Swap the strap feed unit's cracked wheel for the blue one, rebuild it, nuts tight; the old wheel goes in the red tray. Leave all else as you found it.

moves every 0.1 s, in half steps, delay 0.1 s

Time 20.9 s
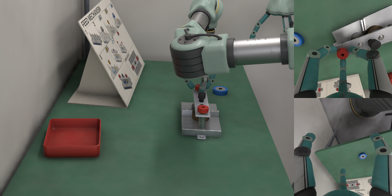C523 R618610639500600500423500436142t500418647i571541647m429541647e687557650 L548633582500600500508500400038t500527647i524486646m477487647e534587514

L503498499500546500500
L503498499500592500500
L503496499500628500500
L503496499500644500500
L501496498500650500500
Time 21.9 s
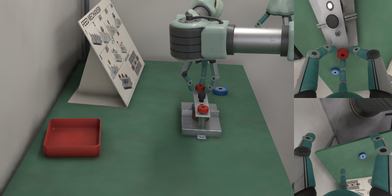C523 R618610639500600500423500436142t500418647i571541647m429541647e687557650 L548633582500600500400500497038t500527647i524486646m477486647e532575513

L503496499500652500500
L504496497500652500500
L502496496500652500500
L501496498500652500500
L501498498500652500500
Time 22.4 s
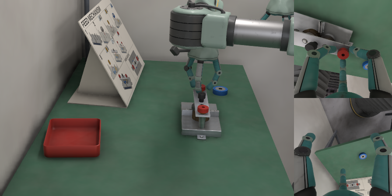C523 R618610639500600500423500436142t500418647i571541647m429541647e687557650 L548633582500600500447500585038t500527647i524486646m477486647e532568513

L503498499500652500500
L503498499500652500500
L503496499500652500500
L503496499500652500500
L503496499501652498500
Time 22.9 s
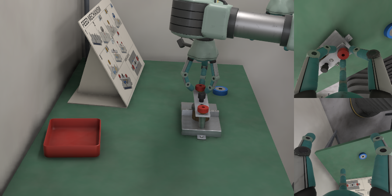C523 R618610639500600500423500436142t500418647i571541647m429541647e687557650 L548633582500600500546500589038t500527647i524486646m477486647e532563514

L501498498501654498500
L501498498500654500500
L501498498500652500500
L503496499500652500500
L503496499500652500500
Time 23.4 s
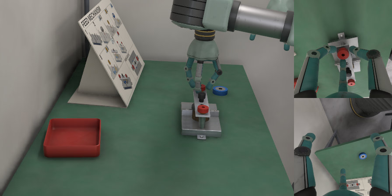C523 R618610639500600500423500436142t500418647i571541647m429541647e687557650 L548633582500600500600500504038t500527647i524486646m477486647e533558515

L501496498500652500500t500496500i497502500m504502500
L501498498500652500500t500495500i492505500m505503500
L501498498500646500500t500495500i496502500m505503500
L503498499500606500500t500495500i496502500m505503500
L504496497500562500500t500497499i497502498m504502498
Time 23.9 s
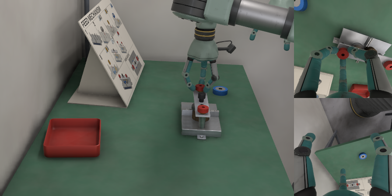C523 R618610639500600500423500436142t500418647i571541647m429541647e687557650 L548633582500600500558500419028t500522647i519488647m481489647e534554515

Lt500492496i490507495m510505495
Lt500490495i487510493m514507493
Lm513507493
L503496499
L503496499500474500500
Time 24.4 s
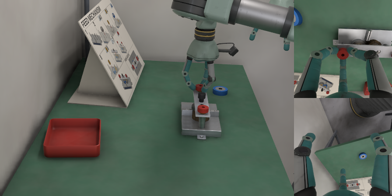C523 R618611639500600500423500436142t500418647i571541647m429541647e687557650 L548633582500600500549500413025t500520646i517489646m483490646e534554515

L503496499500430500500m512506494
L503496499500388500500i488509494
L503496499500362500500
L503496499500352500500
L503496499500348500500t500489495i485507492m512509493
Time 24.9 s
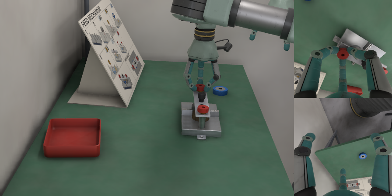C523 R618610639500600500423500436142t500418647i571541647m429541647e687557650 L548633582500600500593500463024t500520646i518491646m484489646e533556515

L503494499500348500500t500488494i483508491m514510492
L503496499499348502500t500487494i481509490m516511491
L503494499499348502500
L501494498499348502500t500487494
L501494498500346500500
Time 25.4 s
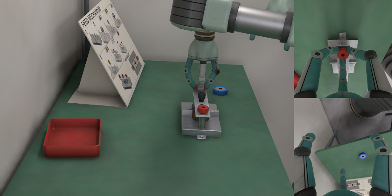C523 R618610639500600500423500436142t500418647i571541647m429541647e687557650 L549633582500600500579500562024t500520646i518490646m484490646e533561514

L501494498502346501500
L501496498500346500500
Re494502499 L501496498499348502500e499534502
L501496498499348502500
L501496498499348502500
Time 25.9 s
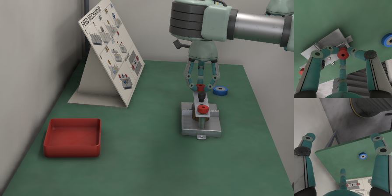C523 R618610639500600500423500436142t500418647i571541647m429541647e687557650 L549633582500600500486500599024t500520646i517490646m483490646e532566514

L501494498500346500500
L501494498500346500500
L501496498500346500500
L501496498500348500500
L501494498500348500500
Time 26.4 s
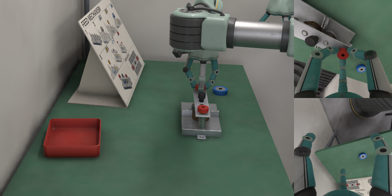C523 R618610639500600500423500436142t500418647i571541647m429541647e687557650 L548633582500600500407500537024t500520646i517490646m483490646e532573513

L502496496500348500500
L502496496499348502500
L502496496499348502500
L502494496500348500500m516512490
L502494496500348500500
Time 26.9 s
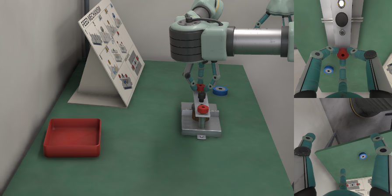C523 R618611639500600500423500436142t500418647i571541647m429541647e687557650 L548633582500600500421500439024t500520646i517490646m483490646e533579513

L503494499500346500500t500493497i491505496m508506496
L503496499500346500500t500500499i500501500m501500500
L503496499500372500500t500502500i501499500m499499500
L504496497500418500500t500502500i502498500m498499500
L504498497500460500500t500503500i502498499m496499499
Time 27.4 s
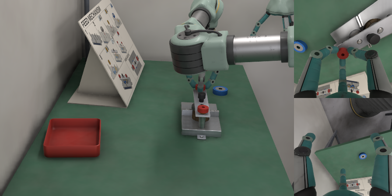C523 R618610639500600500423500436142t500418647i571541647m429541647e687557650 L548632582500600500502500400028t500522646i520489646m482488647e534586514

Lt500503500m497499500
L503498499m497499500
Lt500502500i502499500m497499500
L501496498500508500500i502499501m498499500
L501496498500546500500t500502501
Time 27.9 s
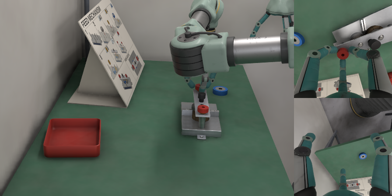C523 R618610639500600500423500436142t500418647i571541647m429541647e687557650 L548632582500600500508500400035t500526646i522487646m478487646e534586514

L501498498500592500500
L501498498500628500500
L503496499500644500500
L503496499500650500500
L503496499500652500500
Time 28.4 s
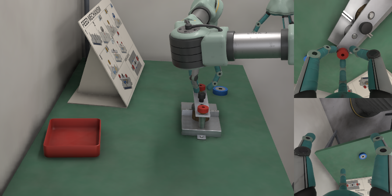C523 R618610639500600500423500436142t500418647i571541647m429541647e687557650 L548632582500600500435500424037t500527647i523487646m477486646e533580513

L503498499500652500500
L501498498500652500500
L501498498500652500500
L501496498500652500500
L503496499500652500500
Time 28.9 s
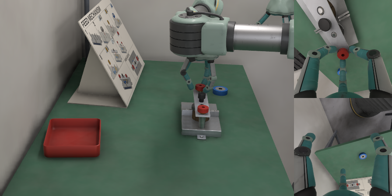C523 R618610639500600500423500436142t500418647i571541647m429541647e687557650 L548632582500600500402500518037t500527647i523487646m477486646e532573513

L503496499500652500500
L503498499500652500500
L503498499501652498500
L501496498501652498500
L501496498500652500500
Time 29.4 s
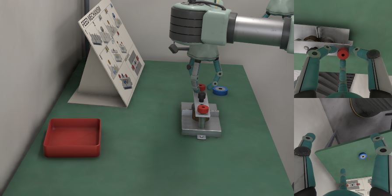C523 R618610639500600500423500436142t500418647i571541647m429541647e687557650 L548632582500600500466500594037t500527647i523487646m477486646e532567514

L501496498500652500500
L503496499500652500500
L503498499500652500500
L503498499500654500500
L504498497501654498500
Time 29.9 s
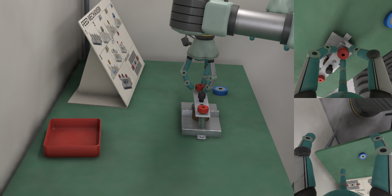C523 R618610639500600500423500436142t500418647i571541647m429541647e687557650 L548632582500600499564501577037t500527647i523487646m477486646e533561514

L501496498501652498500
L501496498501652498500
L501496498500652500500
L503498499500652500500
L503498499500652500500t500495500i497502500m503502500
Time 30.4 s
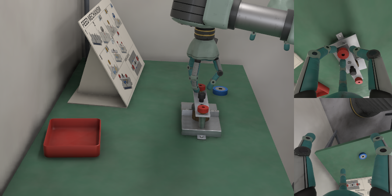C523 R618610639500600500423500436142t500418647i571541647m429541647e687557650 L548632582500600500599500483037t500527647i523487646m477486646e533556515

L503498499500652500500i496502500
L501496498500646500500t500494500i496502500m503502500
L501496498500606500500t500494500i496502500m503502500
L501498498500562500500t500498500i496502500m503502500
Lt500500499i500501500m503502500
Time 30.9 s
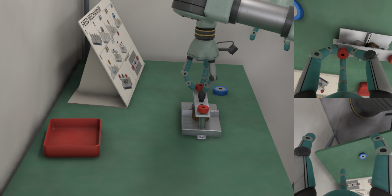C523 R618610639500600500423500436142t500418647i571541647m429541647e687557650 L548632582500600500552500415027t500521647i519488647m481489646e534553516

L501498498t500495498i496503498m503502499
Lt500488495i489507494m510505495
Lt500483493i482511490m516509491
L503496499500474500500t500483492i481512489m517510490
L503496499500430500500
L501496498500388500500
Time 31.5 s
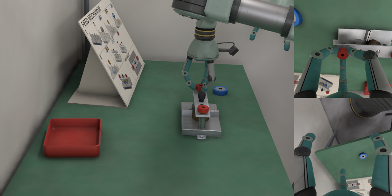C523 R618610639500600500423500436142t500418647i571541647m429541647e687557650 L548632582500600500554500416023t500519646i517489646m483490646e534554516

L501496498502362501500i482512490
L501496498502352501500
L501496498500348500500
L501496498500348500500
L501496498500348500500
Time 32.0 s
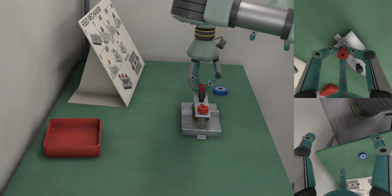C523 R618610639500600500423500436142t500418647i571541647m429541647e687557650 L549632582500600500600500494023t500519646i518490646m483490645e533557515

L501496498499348502500
L501496498499346502500
L501496498500346500500
L501496498500346500500
L501496498500348500500e498536504
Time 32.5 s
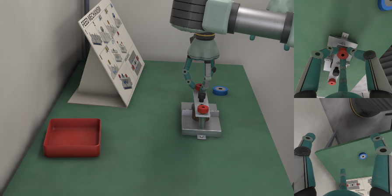C523 R618610639500600500423500436142t500418647i571541647m429541647e687557650 L549632582500600500556500583023t500519646i517490646m483490645e532562514

L501496498499348502500
L502498496499348502500
L502498496500346500500
L502498496500346500500
L502496496500346500500
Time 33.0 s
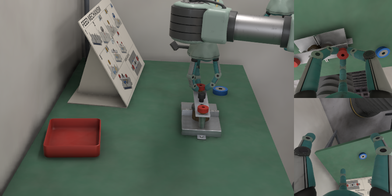C523 R618610639500600500423500436142t500418647i571541647m429541647e687557651 L548632582500600500456500590023t500519646i517489646m483490645e532569513

L502496496500348500500
L502498496500348500500
L502498496500348500500
L502498496500348500500
L504498497500348500500
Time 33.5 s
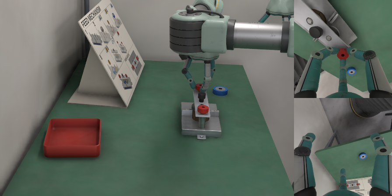C523 R618610639500600500423500436142t500418647i571541647m429541647e687557651 L548632582500600500400500507023t500519646i517489646m483490645e532575513

L504498497500348500500
L503498499500348500500
L503498499500348500500
L503498499500346500500t500492497i491506496m509505496
L503498499500346500500t500500501i499500500m500500501
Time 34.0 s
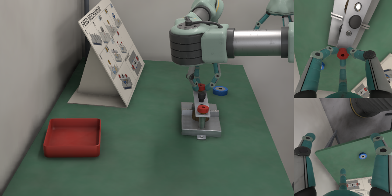C523 R618610639500600500423500436142t500418647i571541647m429541647e687557651 L548632582500600500443500418023t500519646i517489646m483490645e533582514

L503498499500372500500t500502500i501499500m499499500
L501498498500416500500t500502500i502499500m498499500
Lt500503499i503498499m497499499
L501498498t500505500i504498500m495498500
Lt500505500i504498500
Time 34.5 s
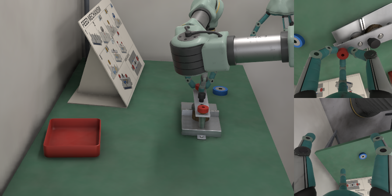C523 R618610639500600500423500436142t500418647i571541647m429541647e687557650 L548632582500600500508500400031t500523647i520487646m480488646e534586514

Lt500503500i502499501m498499501
L503496499500508500500i501500500
L503496499500546500500
L503496499500590500500
L503498499500624500500
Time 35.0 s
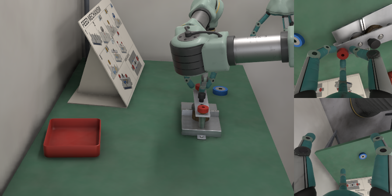C523 R618610639500600500423500436142t500418647i571541647m429541647e687557650 L548632582500600500497500400038t500527647i523486646m477486647e534584514

L501498498500640500500
L501498498501646498500
L501496498501648498500
L503496499501648498500
L503496499500648500500
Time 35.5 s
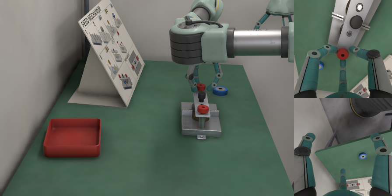C523 R618610639500600500423500436142t500418647i571541647m429541647e687557650 L548632582500600500416500445037t500527647i523487646m477487647e532577513

L503498499500648500500
L503496499502648501500
L501498498500648500500
L502496496500648500500
L501498498500648500500
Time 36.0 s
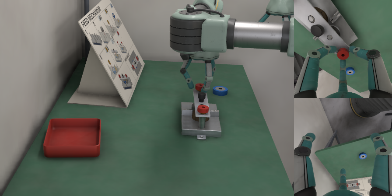C523 R618610639500600500423500436142t500418647i571541647m429541647e687557650 L548632582500600500409500542037t500527647i523487646m477487647e532570513

L503496499500648500500
L503498499500648500500
L503496499500648500500
L503496499501648498500
L503498499501648498500
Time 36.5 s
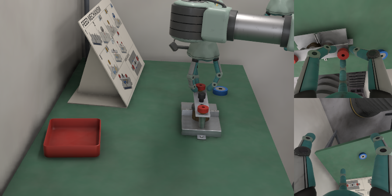C523 R618610639500600500423500436142t500418647i571541647m429541647e687557650 L548632582500600500488500599037t500527647i523487646m477487647e532564514

L501498498501648498500
L501498498500648500500
L501496498502648501500
L504496497502648501500
L504496497500648500500
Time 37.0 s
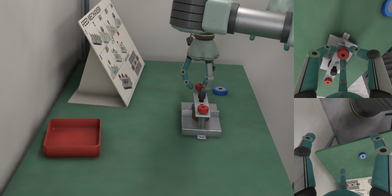C523 R618610639500600500423500436142t500418647i571541647m429541647e687557650 L548632582500600500578500563037t500527647i523487646m477487647e533559514

L503498499500650500500
L501498498500650500500
L501498498500648500500t500496500i497502500m504502500
L501496498500648500500t500495500i496502500m504503500
L503496499500640500500t500495500i496502500m504503500
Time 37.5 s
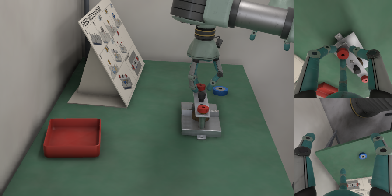C523 R618610639500600500423500436142t500418647i571541647m429541647e687557650 L548632582500600500594500467034t500525647i522487646m479487647e533555515

L503496499500604500500t500495500i496502500m505503500
Lt500496500i496502500
L501498498500524500500t500497499i498502499m503502499
Lt500492496i491506495m511505494
Lt500487493i484510491m518509490
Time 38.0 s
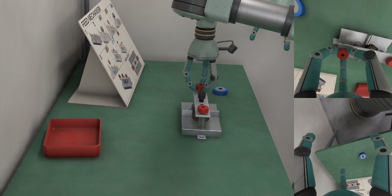C523 R618610639500600500423500436142t500418647i571541647m429541647e687557650 L548632582500600500563500422026t500520647i518489647m482490647e534553515

Lt500485493i482511490m519510489
hold
L503496499500476500500t500491496i488507494m512506494
L503496499500432500500
L503496499500390500500
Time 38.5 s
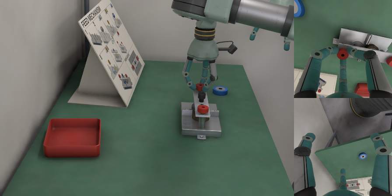C523 R618610639500600500423500436142t500418647i571541647m429541647e687557650 L548632582500600500567500425024t500520646i518490646m483490646e534554515

L503496499500366500500m512507494
L503496499500356500500
L503496499500352500500t500489495i486507493m514508493
L501496498499350502500t500487494i484508492m516510491
L501496498499350502500t500486493i482509490m517511490
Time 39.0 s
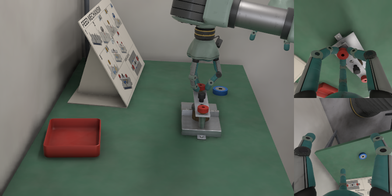C523 R618610639500600500423500436142t500418647i571541647m429541647e687557650 L549632582500600500600500507024t500520646i518490646m483490646e533558515

L501496498499350502500
L501496498500350500500
L501496498500350500500
L501496498500350500500
L501496498499350502500
